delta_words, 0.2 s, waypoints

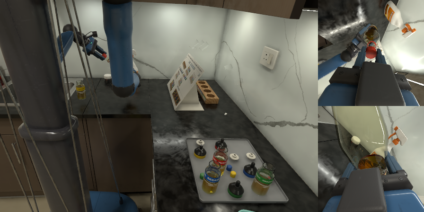R -219 455 1299, -42 14 90, 55 -74 37, 78. L -331 324 1204, 62 67 42, 6 -57 82, 31. Base. Camera 616, 2 48 88, 100 -5 0

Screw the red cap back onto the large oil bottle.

R up 1 near 1 tipaway 0 close 3 L right 0 close 6 B500500500
